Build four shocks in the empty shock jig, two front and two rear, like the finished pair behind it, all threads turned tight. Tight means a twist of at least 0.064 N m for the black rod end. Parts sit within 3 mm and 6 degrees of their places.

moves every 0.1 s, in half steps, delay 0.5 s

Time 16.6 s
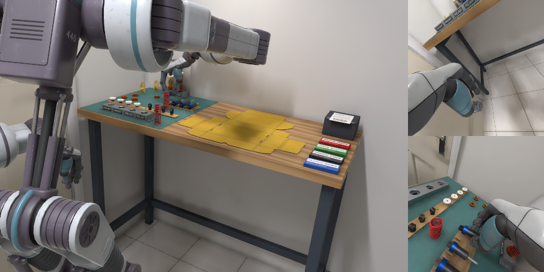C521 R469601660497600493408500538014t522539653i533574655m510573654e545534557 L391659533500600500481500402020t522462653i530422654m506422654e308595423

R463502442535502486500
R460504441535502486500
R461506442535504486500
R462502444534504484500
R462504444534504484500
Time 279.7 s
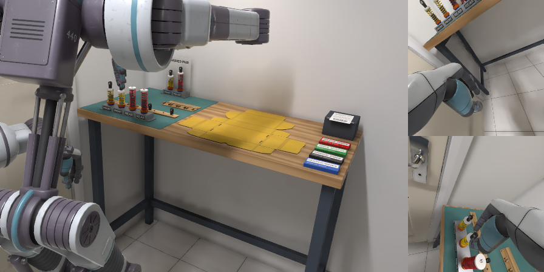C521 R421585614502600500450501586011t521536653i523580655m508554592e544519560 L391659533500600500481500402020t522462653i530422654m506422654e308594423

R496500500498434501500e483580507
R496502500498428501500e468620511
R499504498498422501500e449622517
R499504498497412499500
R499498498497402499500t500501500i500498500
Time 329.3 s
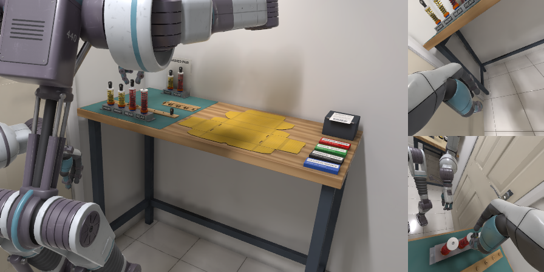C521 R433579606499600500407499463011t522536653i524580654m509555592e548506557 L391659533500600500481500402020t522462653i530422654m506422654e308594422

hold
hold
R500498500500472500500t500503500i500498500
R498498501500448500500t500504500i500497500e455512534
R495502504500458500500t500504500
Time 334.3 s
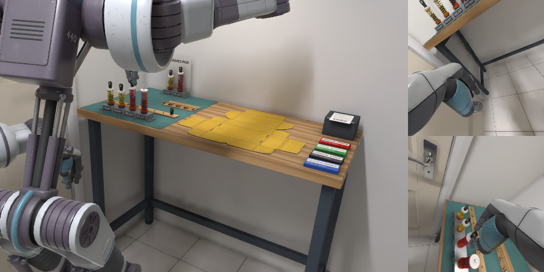C521 R434580607501600500445501583010t522536653i523580655m509555592e553496552 L391659533500600500481500402020t522462653i530422654m506422654e308595422

R498500501499446503500e511580506
R500500500498444501500e505592511
R500498500498438501500
R497500499498430501500
R496502500500420500500e456550540
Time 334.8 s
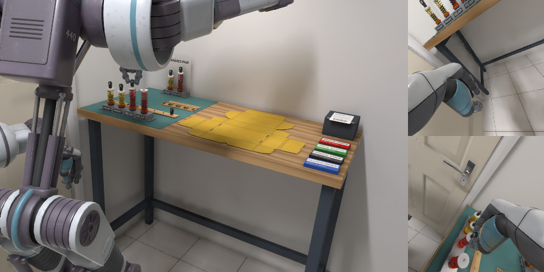C521 R433579607500600500410500544010t522536653i523580655m509554593e554490549 L391659533500600500481500402020t522462653i530422654m506422654e308594422

R496502502499410498500
R497502499497402499500t500502500i500498500e422528558
R499500498497398499500
R500498500499398498500t500499500i500501500e408504560
R499502498500398496500t500502500i500498500
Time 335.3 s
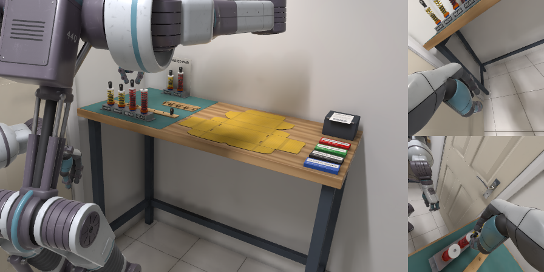C521 R433579607499600500401499489010t522536653i523580655m509554593e554509553 L391659533500600500481500402020t522462653i530422654m506422654e308595423

R497498499500412496500t500503500i501496500e417492545
R498498501498450494500i501496500
R500500500500502494500t500503500i501496500
R502504499500558496500t500503500i500496500e545500477
R504502500502596499500e583498455
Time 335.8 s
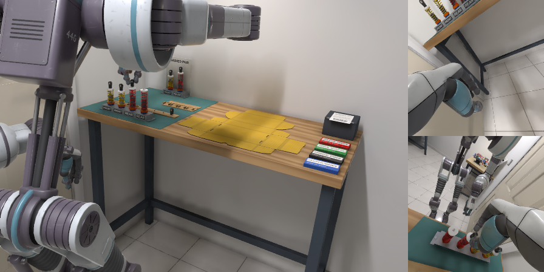C521 R433579606498600500447499415009t522537653i523579655m509554593e536517566 L391659533500600500481500402020t522462653i530422654m506422654e308594422

R504500500500610500500t500503500i500496500
R502498499501612502500t499500500i500500501e594486440
R500500500501606502500t501506498i501494498m500500499
R500498500502600504500t502513496i502487495m500499496e575462441
R500500500502586504500t503519494i503481492
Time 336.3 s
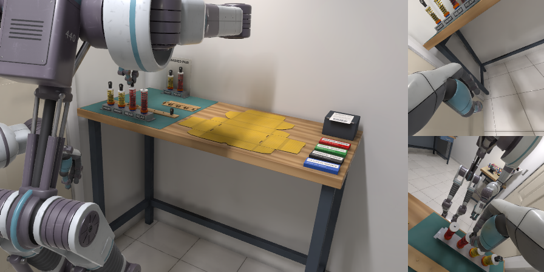C521 R433579606500600500450500413001t522542653i524573655m509554593e529516570 L391659533500600500481500402020t522462653i530422654m506422654e308594422

R502496499503574503500m500500496
R502500499501568502500i503484494m500500496e527442471
R500498500501566502500m500500496
R499498498503562501500m500500496e510452483
R499498498503558501500t501516494m500500496e514494486
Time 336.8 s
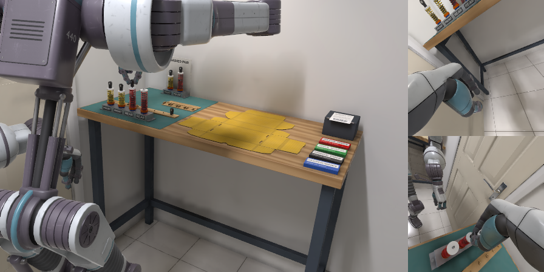C521 R433579607501600499401501490000t522545652i525569654m509554591e550511556 L391659533500600500481500402020t522462653i530422654m506422654e308595423

R500498500503558501500e510526494
R502502499500562500500i502483493m500500496
R502496499502568499500
R500496500502570499500
R498498501502578499500m500501498
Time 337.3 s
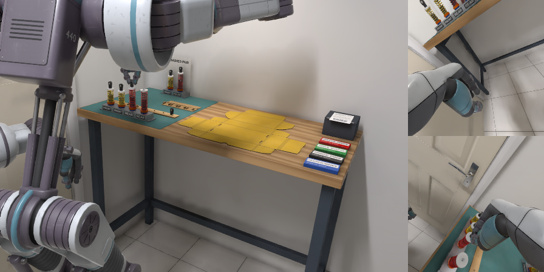C521 R433579607500600499412500547000t522546652i525569654m509554585e556497549 L391659533500600500481500402020t522462653i530422654m506422654e308594423

R500498500502588499500e451510544
R500498500504596498500
R500498500503606497500e412506569
R497498499501600497500t501511497i502489496
R497496499500568496500t500502499i500497499e428504547
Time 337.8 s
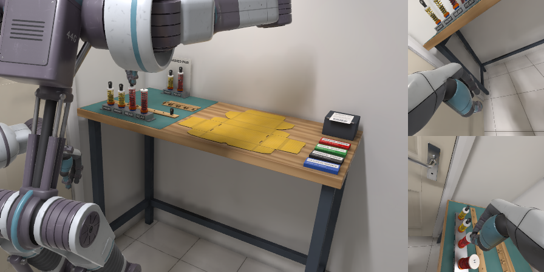C521 R434580607499600499453501588000t522546652i525569654m509554580e556503550 L391659533500600500481500402020t522462653i530422654m506422654e308595423

R499498498500534496500t500499500i500501500
hold
R502500499501504497500t500500499i500501500
Rt500499500
Rt500497500i499503500
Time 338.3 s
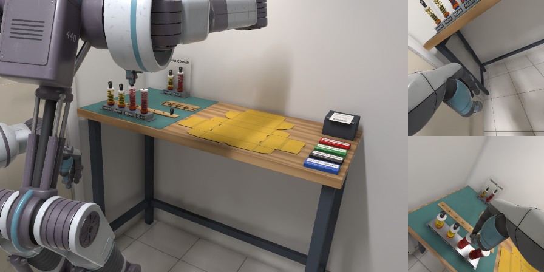C521 R434580607498600499536501593000t522546652i525569654m509555579e540507563 L391659533500600500481500402020t522462653i530422654m506422654e308595422

Rt500493501i499507500m500499505
Ri499508500
Rm500498506
Rm500500507
hold
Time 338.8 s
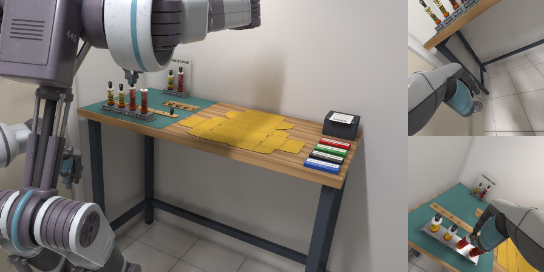C521 R434580606500600500545500589000t522543652i524572654m509555579e535507567 L391659533500600500481500402020t522462653i530422654m506422654e308594422

R500500500500490500500m500501505
R500500500498454501500e545490473
R500500500498418501500m500500503e576484449
R502498499501400502500m500500503
R502496499502398504500e585490433
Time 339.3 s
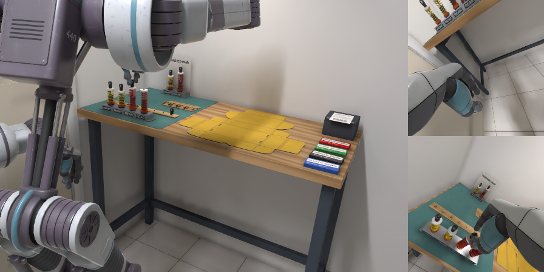C521 R434579607500600500545500589009t522537653i523580654m509553587e534507567 L391659533500600500481500402020t522462653i530422654m506422654e308594423

R502502499499406503500
R498498501499412503500e548486454
R498498501499422503500e528466469
R499498503500432504500e512462482
R500504500497440503500
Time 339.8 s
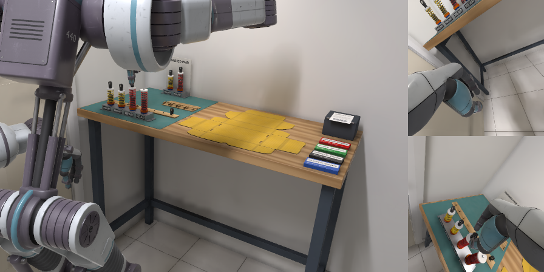C521 R434579607501600500488500599010t522537653i523580654m509554592e546505559 L391659533500600500481500402020t522462653i530422654m506422654e308594423

R501498502499442503500
R501498502499442503500
R499500503499440503500e500554506
R496500502499440503500e499594509
R500502500498436501500e489610515
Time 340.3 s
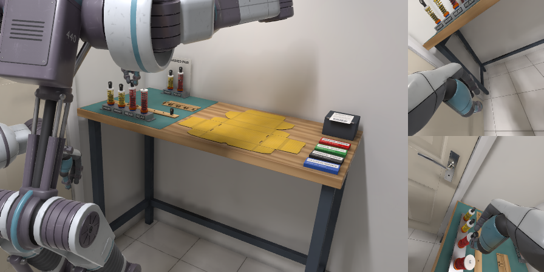C521 R433580606501600500425501566010t522537653i523580654m509554593e556499549 L391659533500600500481500402020t522462653i530422654m506422654e308595422

R500500500498428501500
R499502498497422499500
R497500499499412498500
R497500499499402498500t500501500e424524557
R498500501497396499500i500501500
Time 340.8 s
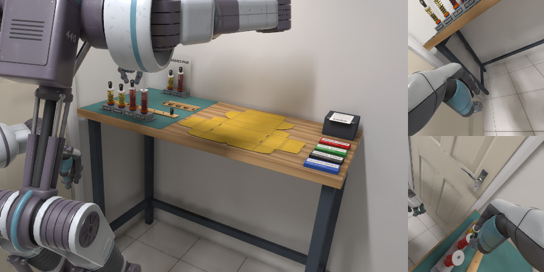C521 R433579607500600501402500519010t522537653i523580654m509554593e557507550 L391659533500600500481500402020t522462653i530422654m506422654e308595423

R498500501497396497500t500505499i500497499m500500498e406500560
R499502498498396496500t499500500i500501500m499500500
R497498499500404496500t499503501i500498501e412484549
R499500498498438496500t500502501i500499501m500500501
R500498500500484496500t500504500i500497500
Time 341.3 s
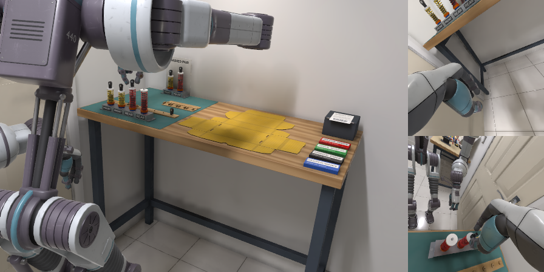C521 R433579606499600501418500443010t522537653i523580654m509554593e545523559 L391659533500600500481500402020t522462653i530422654m506422654e308595422

R503500501500542496500t500506500i500494500e531500485
R503502501501588497500
R505500502500610500500t500504500i501495500e595502446
R503498501501614502500t500502499
R500498500501610502500t502510497i502491497m500500498e593486436
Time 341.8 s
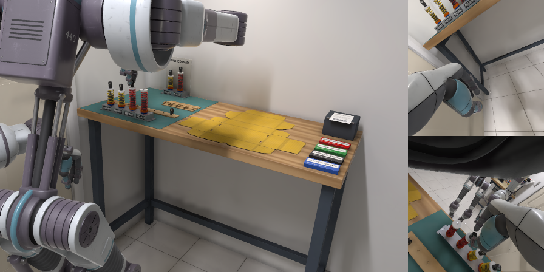C521 R433579606498600500478499403006t521540654i523578655m508554593e525522571 L391659533500600500481500402020t522462653i530422654m506422654e308595422

R499500498501604502500t502516494i502484494m500499496
R500498500502592504500t502518494i502483494e567468447
R502500499502580504500t502518494i503483494m500500496
R502498499502574504500t502517494i503483494m500500496
R499498498502570504500i503482494m500500496e530458473
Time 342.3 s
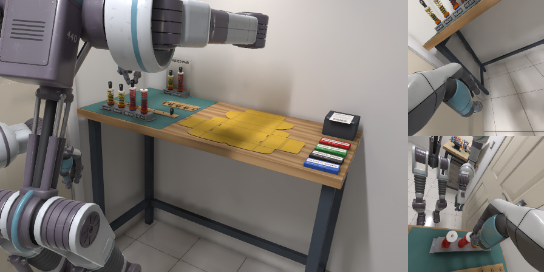C521 R433580607501600500414501450000t521545653i524573655m509554593e541522562 L391659533500600500481500402020t522462653i530422654m506422654e308595423

R499498498503568501500i503483494m500500496e520468481
R502498499502566499500t501516494m500500496
R501498497503566501500t501514495i502486495m500500496
R500498500503568501500t501512496i501487495m500500496
R500498500502572499500i501488495m500501497
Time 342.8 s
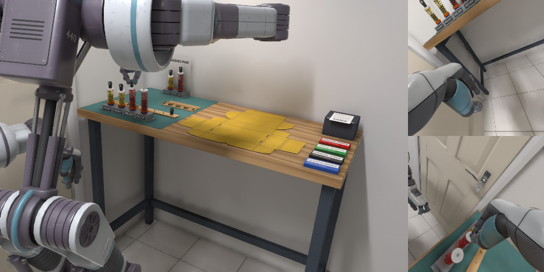C521 R434580607500600499403501524000t522548653i525571654m509554587e556514550 L391659533500600500481500402020t522462653i530422654m506422654e308594423

R500498500502576499500t501511496i502489496
R499498498502584499500m500502499e462516535
R499498498502592499500t501513495i502486495m500501499
R500498500502602499500t501514495i502485495e420510563
R500500500501610497500t501515495
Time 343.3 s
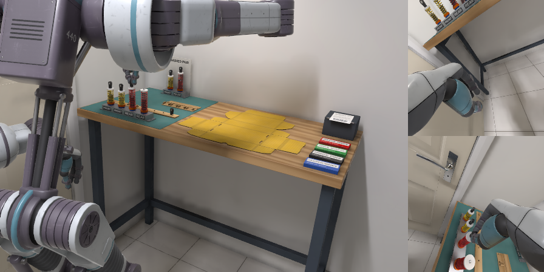C521 R434580607500600499434501575000t522548653i524571655m509554581e559510548 L391659533500600500481500402020t522462653i530422654m506422654e308594423

R497498499503590497500t500507498i501493498e413510562
R497500497502552495500t500499500i500501500
R502496499500524496500
R501498497t500499500i500501500
hold
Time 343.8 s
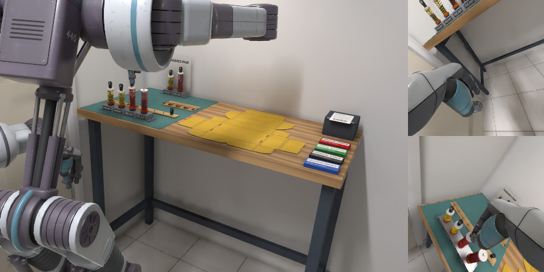C521 R435580607498600499511501599000t522548652i524571654m509556579e548515557 L391659533500600500481500402020t522462653i530422654m506422654e308594423

R500500500t501499500i500501500
Rt500494500i499505500m500500502
Rt500490500i499508500m500499506
Rt500492500i499506500m500499505
Rt500496500i500502500m500499509
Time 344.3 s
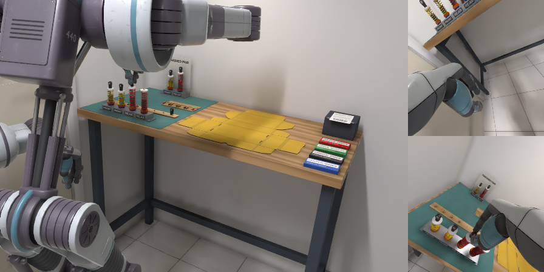C521 R434580606499600500545500589000t522545653i524573655m509555579e536517566 L391659533500600500481500402020t522462653i530422654m506422654e308594423

R500500500500490500500m500501505
R499500503500454500500m500501505
R499500503500418500500m500500503e574482450
R502500499499400503500m500500503
R501500497499398503500e583484433
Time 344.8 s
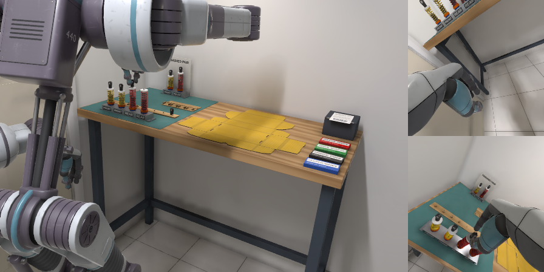C521 R434579606500600500545500589010t522537653i523580655m509554584e536517566 L391659533500600500481500402020t522462653i530422654m506422654e308594423

R499500498499404503500m500500502
R496498502500412504500e551482455
R498500501500420504500e536476466
R500500500499428503500e518466482
R501496502499434503500
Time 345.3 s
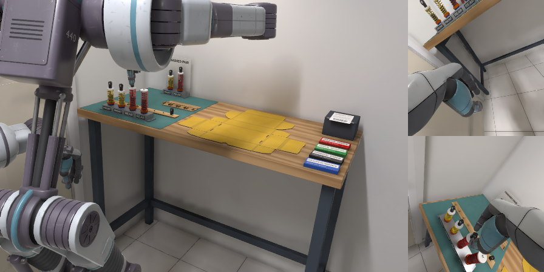C521 R434580607501600499488501599010t522536653i524579655m509555591e548514558 L391659533500600500481500402020t522462653i530422654m506422654e308594423

R498502501497436503500
R499498503499436503500
R496500502499436503500e491534510
R496500500498434501500e483574516
R497500499498426501500
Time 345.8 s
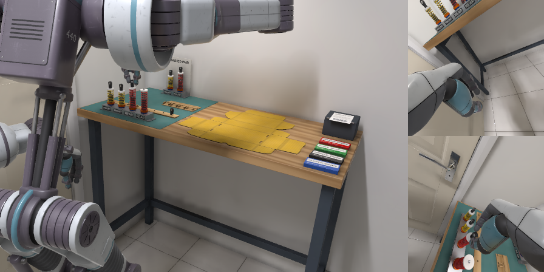C521 R434580606501600500424501565010t522537653i524579655m509554593e558508548 L391659533500600500481500402020t522462653i530422654m506422654e308594423

R500502500498420501500
R498500501497412499500
R497500499497404499500
R496500500497398499500i500499500e415516561
R497500499497396499500t500506499i500494499m500500498
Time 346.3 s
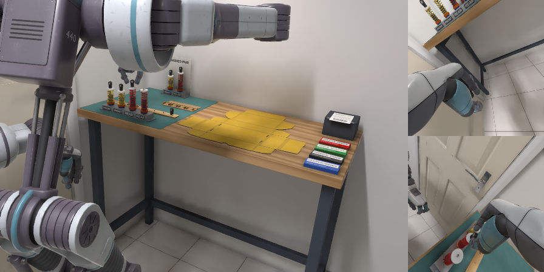C521 R433579607500600501401500511010t522537653i524579655m509554593e557514550 L391659533500600500481500402020t522462653i530422654m506422654e308595423

R499500498498396496500t500501500i500498500m499500500e406492560
R499500498498400496500t499503500i500496500
R498498501498430496500t499502501i500498501
R498498501498472496500i501496500m500500501
R502500499500530496500t500504500i500495500e520494490
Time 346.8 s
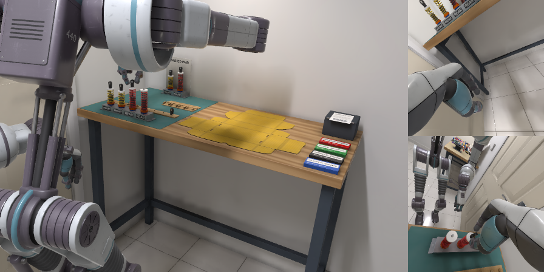C521 R433579607498600501426499433010t522537653i524579655m509554593e542525561 L391659533500600500481500402020t522462653i530422654m506422654e308594422

R502500499501580497500t500505500i500496500e565498464
R504500500500608500500t501505499i501495499m500500499
R502500499501614502500t501512496i502488496m500500496e600502437
R500500500501610502500t503517494i503483493
R500498500501604502500t502515495i502485494m500500496e585478439
